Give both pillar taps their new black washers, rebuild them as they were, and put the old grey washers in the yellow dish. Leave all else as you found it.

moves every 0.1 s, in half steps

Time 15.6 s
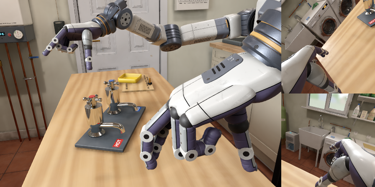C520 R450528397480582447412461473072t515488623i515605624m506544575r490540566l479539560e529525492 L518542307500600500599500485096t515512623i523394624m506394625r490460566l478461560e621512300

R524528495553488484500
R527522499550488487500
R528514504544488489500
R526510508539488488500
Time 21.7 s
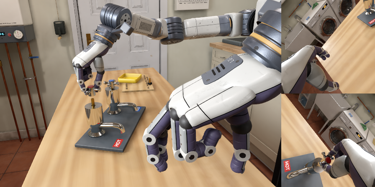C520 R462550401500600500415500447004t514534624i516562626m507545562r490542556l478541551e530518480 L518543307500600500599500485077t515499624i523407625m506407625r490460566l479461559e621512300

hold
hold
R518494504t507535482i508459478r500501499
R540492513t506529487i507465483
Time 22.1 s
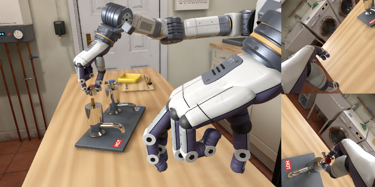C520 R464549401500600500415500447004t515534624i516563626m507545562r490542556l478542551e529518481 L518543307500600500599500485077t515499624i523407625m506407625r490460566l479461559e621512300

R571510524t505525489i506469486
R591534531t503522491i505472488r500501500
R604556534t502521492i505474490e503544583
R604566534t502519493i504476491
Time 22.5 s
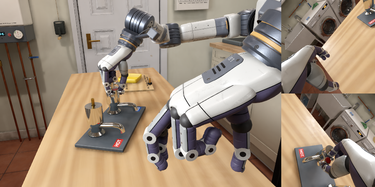C520 R481556407499600500415499447006t516532624i515562626m507545562r490543556l478542551e529524495 L518542307500600500599500485077t515499624i523407625m506407625r490460566l479461559e621512300

R603574533t502519494i504478492
R601578531t502518494i504479492
R599584531
R590586529t502518494i503480493
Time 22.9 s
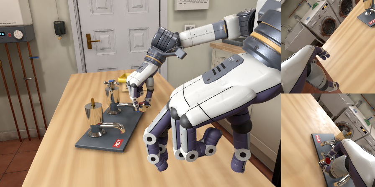C520 R500571413499600500415499447006t516532624i516561626m507545562r490543556l478542551e532534507 L518542307500600500599500485077t515499624i523407625m506407625r490460566l479461559e621512300

R568580524i503481493e518540534
R546568515
R522546506t502517494i503481493
R508530501
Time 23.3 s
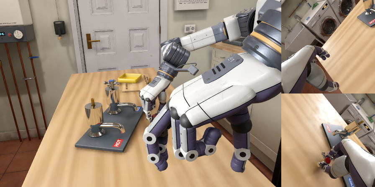C520 R508583415500600500415500447007t516532624i517561626m507545562r490543556l478542551e535541512 L518542307500600500599500485077t515499624i523407625m506407625r490460566l479461559e621512300

R502520499
R500516500
R500510500
hold
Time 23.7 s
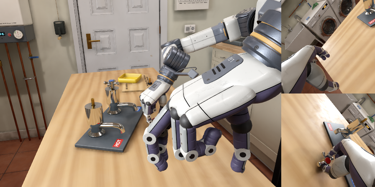C520 R508586415500600500415500447007t516531624i516561626m507545562r490543556l478542551e536543512 L518542307500600500599500485077t515499624i523407625m506407625r490460566l479461559e621512300

hold
hold
R500500500500498500500t501509498i501491497
Rt500501500i500499500
R500500500500498500500t500498500i500502500
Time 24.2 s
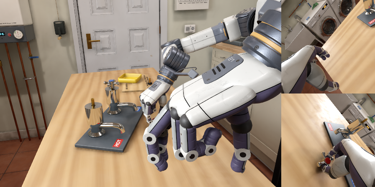C520 R508586415500600500416500446008t516530624i516562626m507545562r490543556l478542551e536543512 L518542307500600500599500485077t515499624i523407625m506407625r490460566l479461559e621512300

Rt500496500i500504500
Rt500490499i500511499m500500502r500499502l500499501
R500494500t500487499i500512499m500500506r500497503l500499504
R500464500t499493500i499508500r500499505l500499503
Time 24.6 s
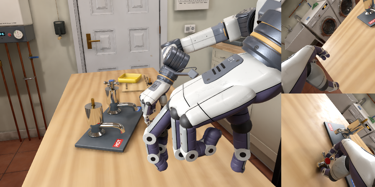C520 R508586415500600500416500446022t516521624i516572625m507545565r490542558l478541553e536543512 L518542307500600500599500485077t515499624i523407625m506407625r490460566l479461559e621512300

R500428500500502500500m500500506r500499503l501499505
R500404500m500499505r500501504
R500398500t500501500m500499505r500500504l500500503e482446493
R500398500l500500502e483442491
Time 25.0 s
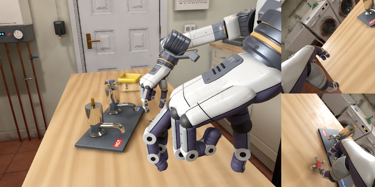C520 R508570415500600500416500447026t515519624i515575626m507544572r490541563l478540558e533536512 L518542307500600500599500485077t515499624i523407625m506407625r490460566l479461559e621512300

R500396500m500500502r500500502
R502400499r500500502
R502408499r500499501l501500501
R500440500r500499501
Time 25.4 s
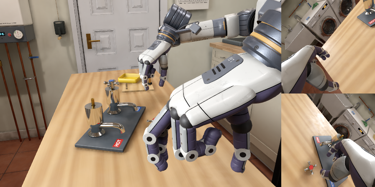C520 R509551415500600500416500447025t515519624i515575626m507544574r490541565l478540559e531525509 L518542307500600500599500485077t515499624i523407625m506407625r490460566l479461559e621512300

R500474500
hold
hold
hold
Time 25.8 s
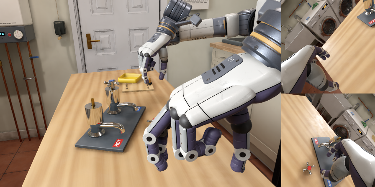C520 R509547415500600500416500446025t515519624i515575626m507544574r490540566l479540559e530524509 L518542307500600500599500485077t515499624i523407625m506407625r490460566l479461559e621512300

B500499496
B500496485
B500491469
B500486454
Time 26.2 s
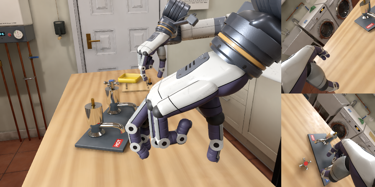C520 R507547425500600500412500452025t515519624i515575626m507544574r490540566l479540559e533524515 L510543316500600501598501479077t515499624i523407625m506407625r490460566l479461559e615512302

B501482441
B502480433
B502479428
R500500500 B503480429
